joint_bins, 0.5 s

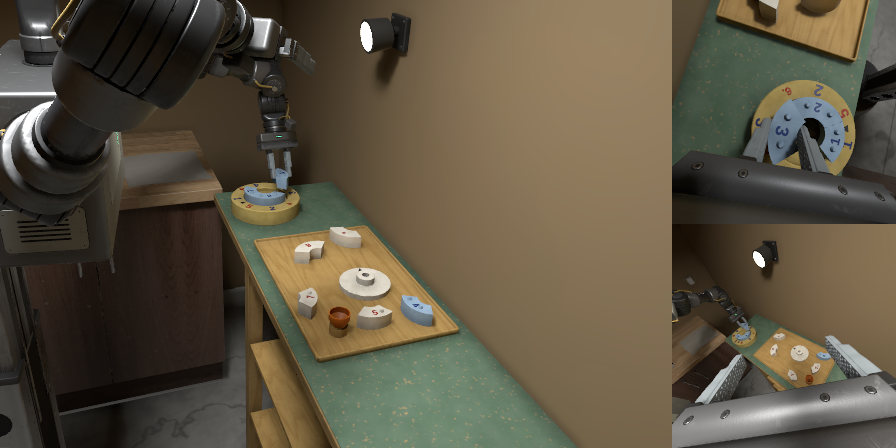R joints 146 48 -89 141 -49 4 -26, 395 -96 583, 57 66 -50, 78 -62 7, 110. L joints 89 58 -118 52 -61 42 -169, 526 568 110, 8 -42 -90, -98 -19 0, 36. Torso joints 869. Base. Camera 246 -1031 797, 24 85 -46, 97 -24 6

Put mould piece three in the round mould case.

128 127 128 128 128 128 129 255 119 122 129 125 130 120 138 61 128 128 128 128
